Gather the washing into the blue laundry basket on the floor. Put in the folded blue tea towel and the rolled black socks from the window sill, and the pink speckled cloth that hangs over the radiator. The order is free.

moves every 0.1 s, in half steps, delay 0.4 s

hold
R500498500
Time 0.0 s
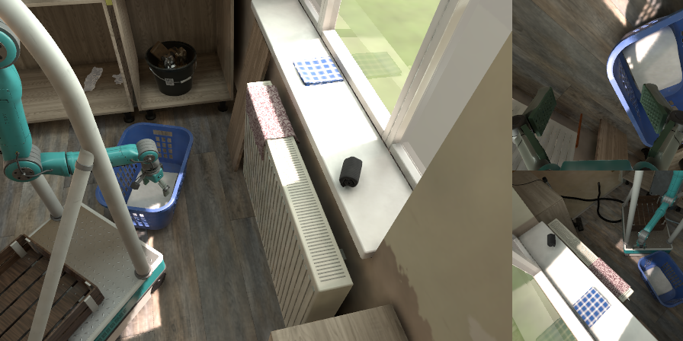C551 R413831485500600500415500553096

hold
R506496500501500499464
R520486506503502497500
R535472513503506494500
R551458517503508492500
R565444523503510489500
R578430530504512487500
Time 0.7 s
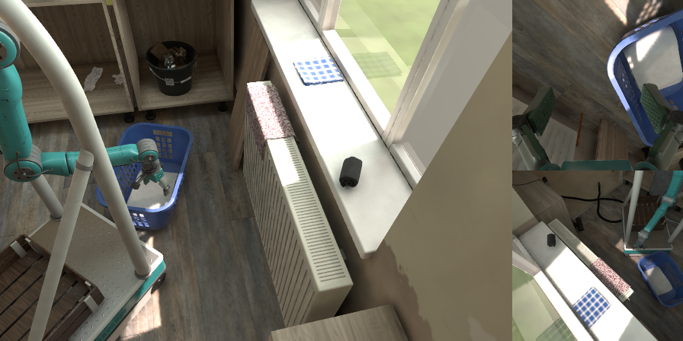C551 R414831485501600500415501553096

R586420533507514484500
R587416532507516484500
R585412532509516486500
R582410532509516486500
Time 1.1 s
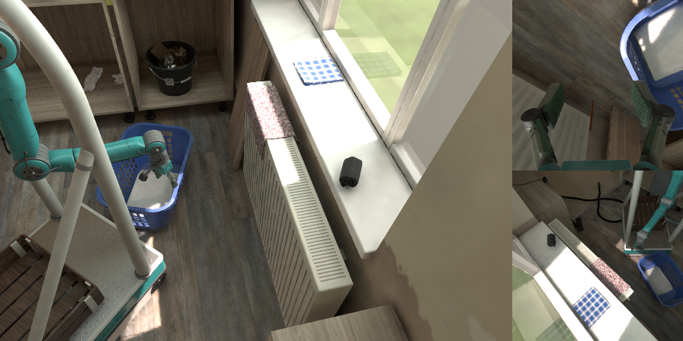C551 R426820490508600502419505559069

R582408532509516486500
R579406532509516486500
R578404530510516487500
R575402527510518487500
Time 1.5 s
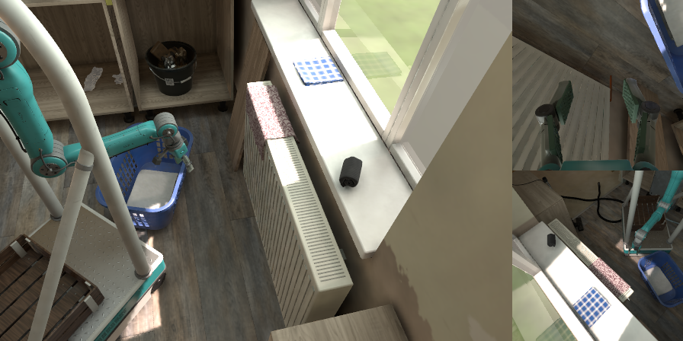C551 R445801497520598506428510568060

R575400527510518487500
R572402527511518489500
R572402527511518492500
R572400527511518492500
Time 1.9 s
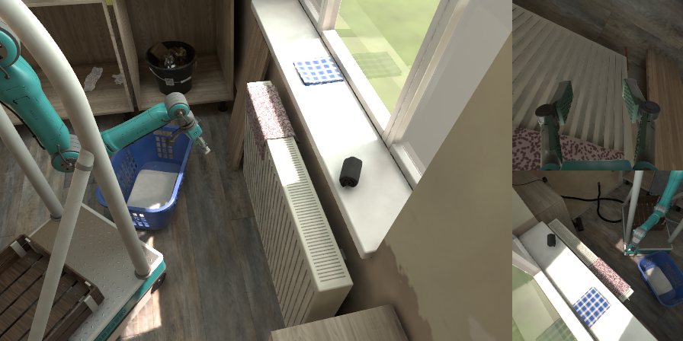C551 R462781504531595510438512578060

R573402529510518493500
R576404529510520496500
R576406529510520499500
R579412529508520503500
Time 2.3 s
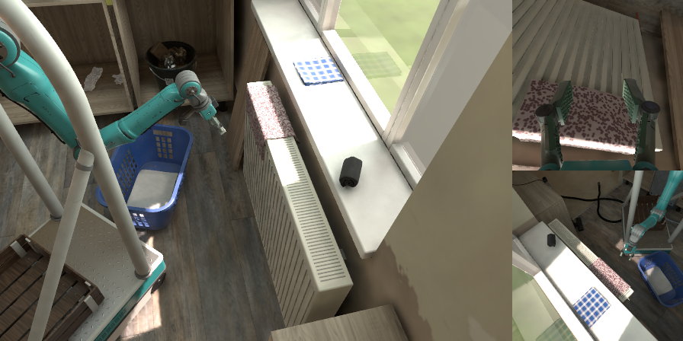C551 R478759511539591512451510586060

R579424529507520504500
R572440525504518507500
R558456519501514510500
R544472513500510508500
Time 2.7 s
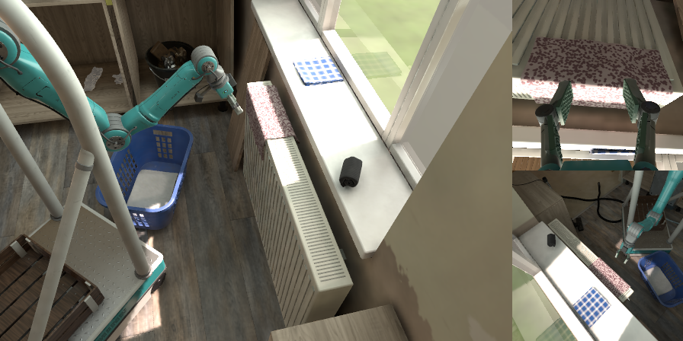C551 R495738517543590512464504593060

R528484509500506506500
R513492504500502503500
hold
hold
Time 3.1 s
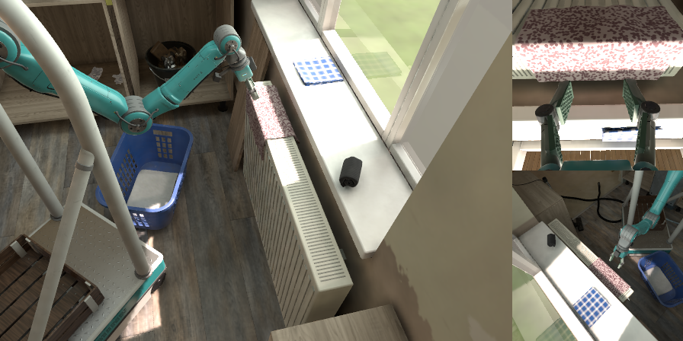C551 R510727523538592509476500597060

hold
hold
R500498497
hold
hold
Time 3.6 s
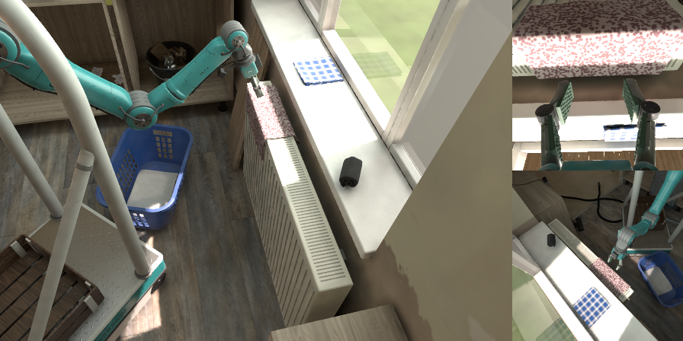C551 R512726524536593508478500598060

R500500497
R511512500
R523530503
R532546507
R538556507
R538564507
R535564507
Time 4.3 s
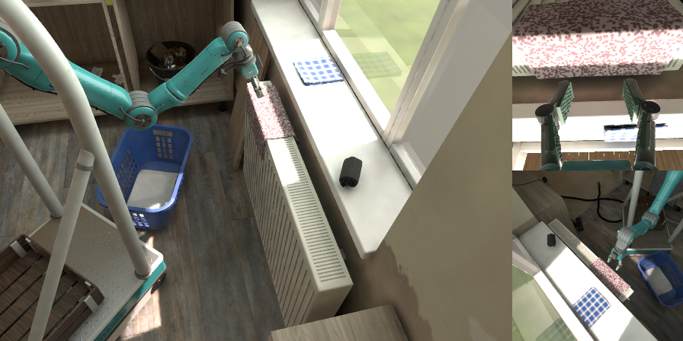C551 R514727524537593508478500598060

R530556507
R524544504
R514530503
R507518501
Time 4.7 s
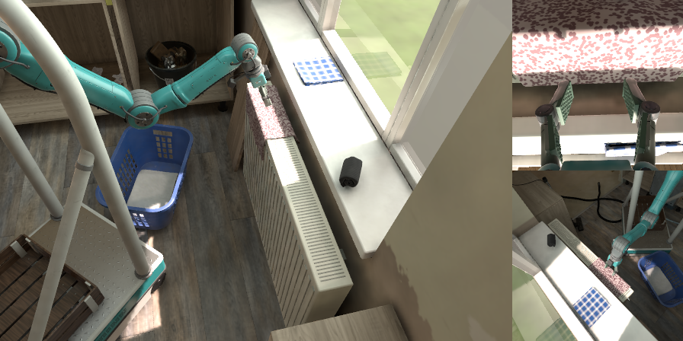C551 R522739526536593508478500598060

R503508500
hold
hold
hold
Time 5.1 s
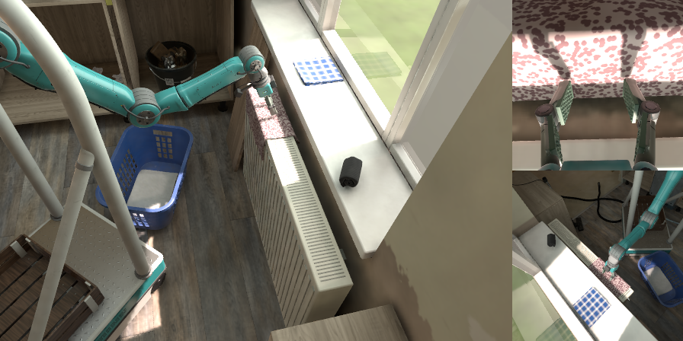C551 R527750527536593508478500598060

R500504497
R501508499
R503508500
R503508500
R504512499
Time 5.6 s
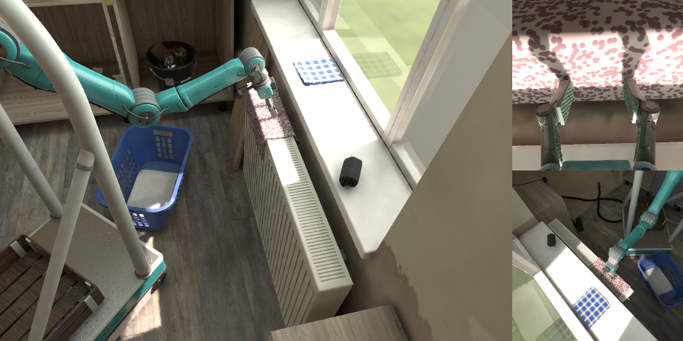C551 R528751527537593508478500598060

R499498499
hold
hold
hold
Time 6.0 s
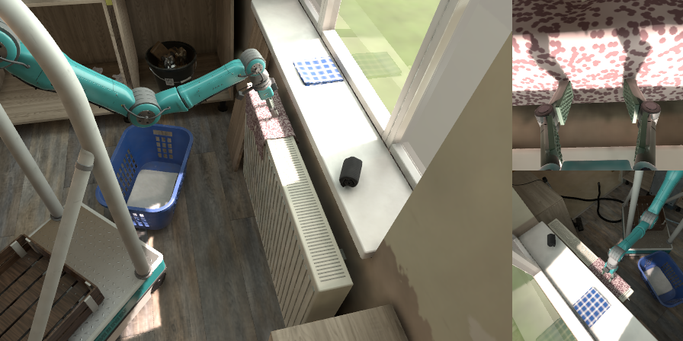C551 R528752527537593508478500598061

hold
hold
R497500497
R497502497
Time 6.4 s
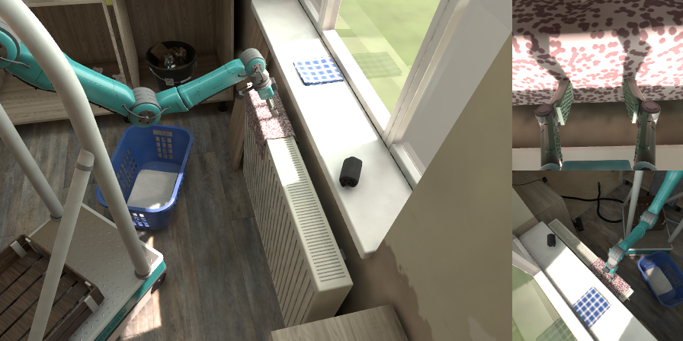C551 R528752527537593508478500598060

R500504497
R501504499
R501504499500500500490
R499504499500500500490
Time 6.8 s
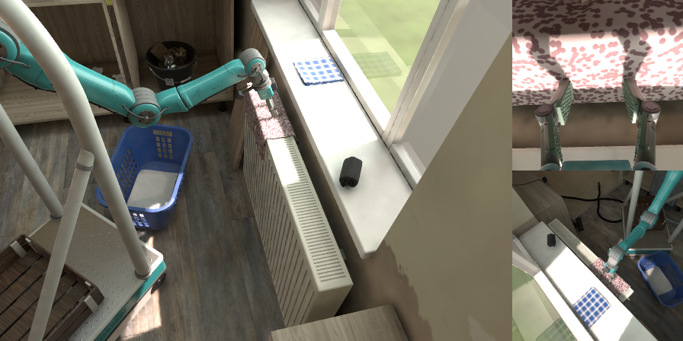C551 R528752527537593508478500598060

R499504499500500500490
hold
R499506499501500501490
R499508499501500501490
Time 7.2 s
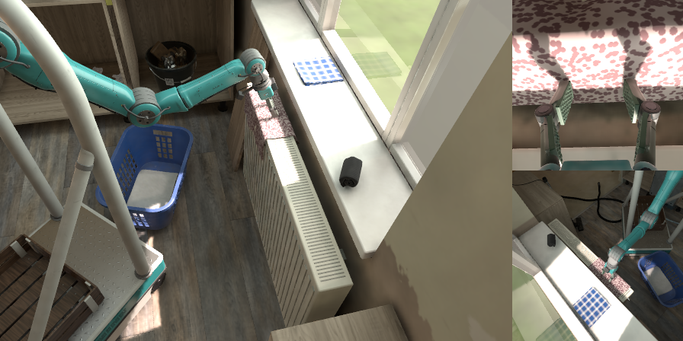C551 R528752527537593508478500598061

hold
R499508499500500500497
hold
hold
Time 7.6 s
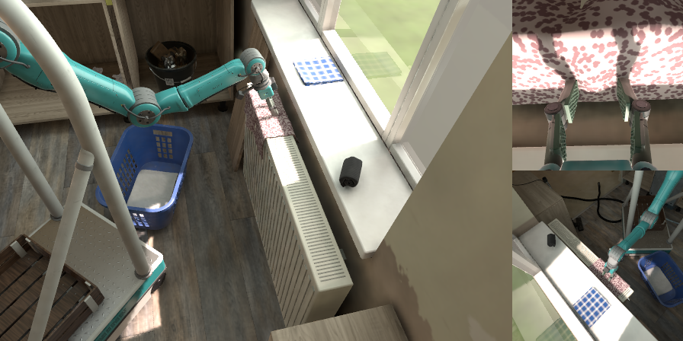C551 R528751527537593508478500598043

R497506497501500501490
R497506497501500501490
R499508499500500500490
R499508499500500500490
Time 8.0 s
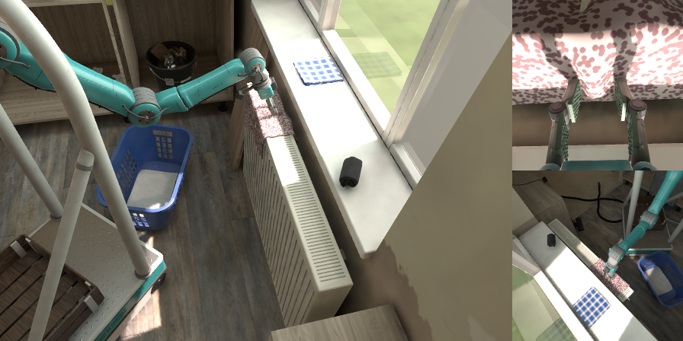C551 R528751527537593508478500598041

R499508499501500501495
hold
R499506499
hold
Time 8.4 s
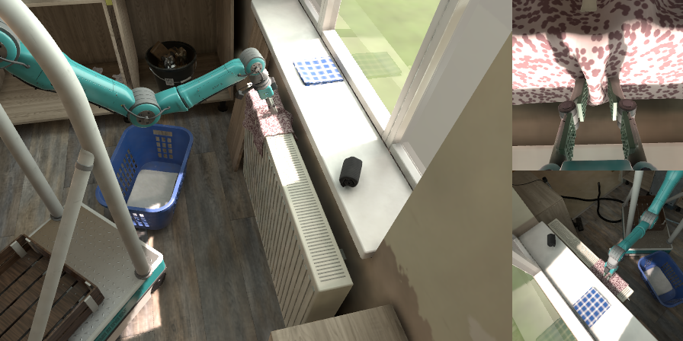C551 R528751527537592508478500598022

R499506499500500500497
R499506499500500500509
R499506499500500500491
R499506499500500500491
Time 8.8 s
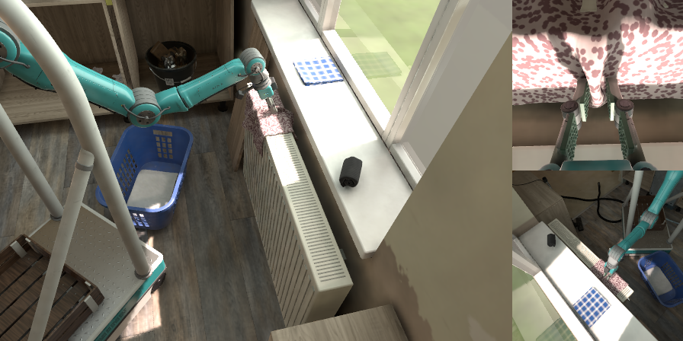C551 R528751527537593509478500598020

R497506497501500501491
R497506497501500501491
R499506499500500500491
R499506499500500500493
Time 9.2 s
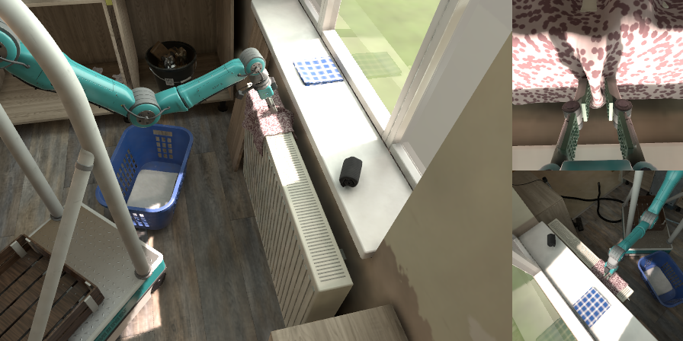C551 R528751527537592508478500598018

hold
R499504499500500500495
hold
hold
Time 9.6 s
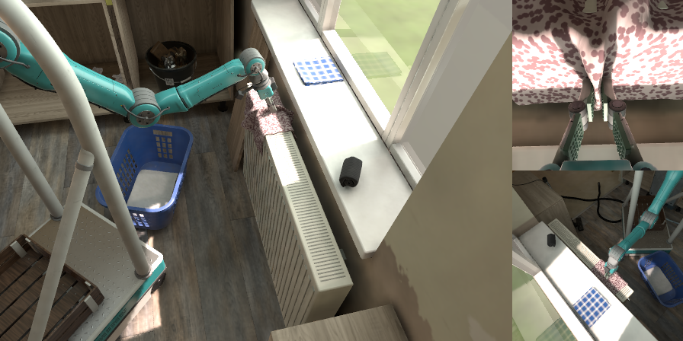C551 R528751527537592508478500598008

R500506497
hold
hold
R497490497
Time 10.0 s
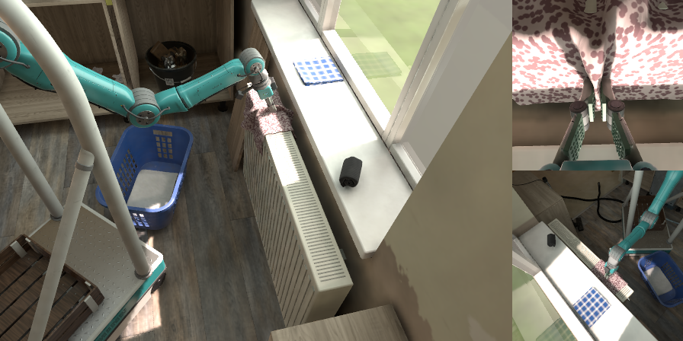C551 R528751527537592508478500598005

R494480497
R489464497501500499500
R482450496501500496500
R472438491501500493500
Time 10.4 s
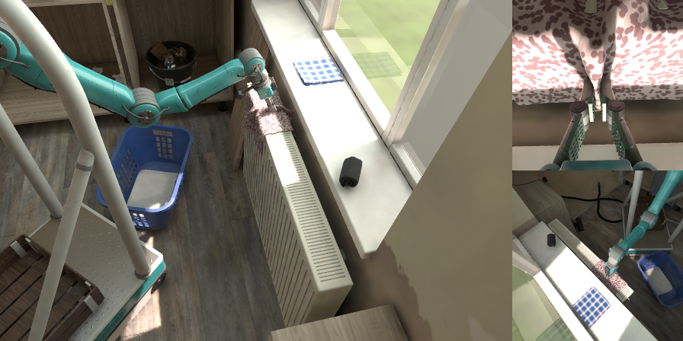C551 R528751527537592508478500598005

R462434490503500489500
R455440488504500484500
R453448487504500482500
R458460488503500483500
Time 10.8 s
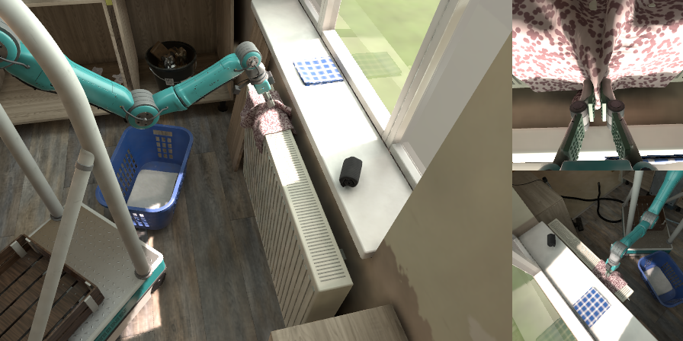C551 R525743527539592509478500598005

R466472488503500486500
R482484493
R494494497
R499498499
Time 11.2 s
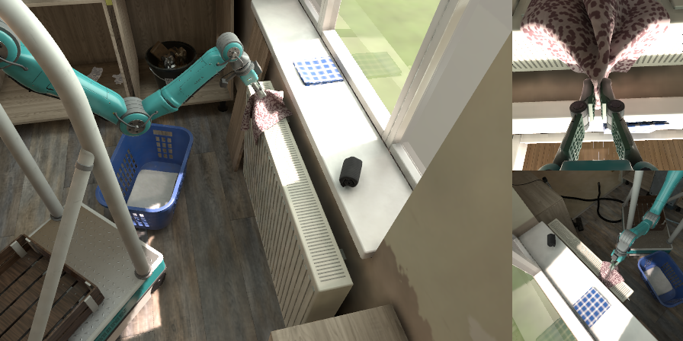C551 R515731524550586512478500597005

hold
hold
hold
hold
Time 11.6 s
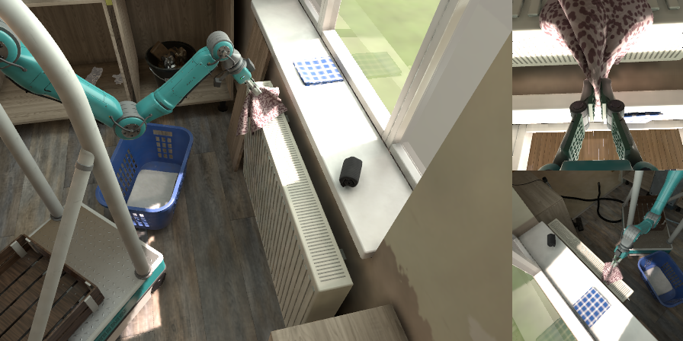C551 R511728523554583512478500597005

hold
hold
hold
hold
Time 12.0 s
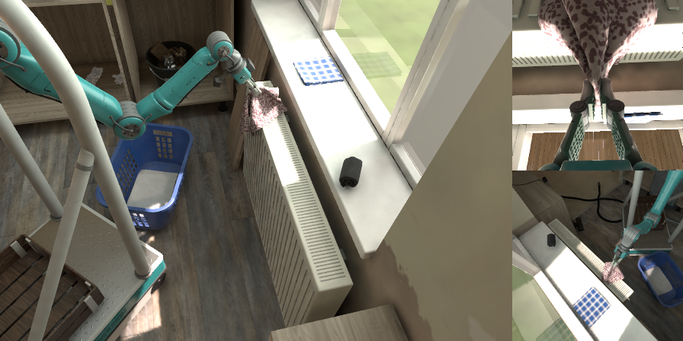C551 R511728524554583512478500597005

hold
hold
hold
hold
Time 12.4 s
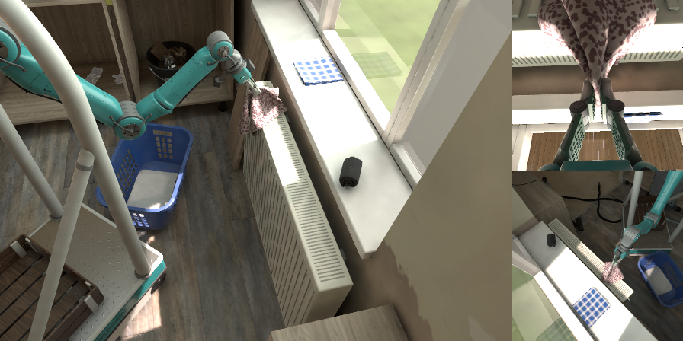C551 R511728524554583512478500597005

hold
hold
hold
hold
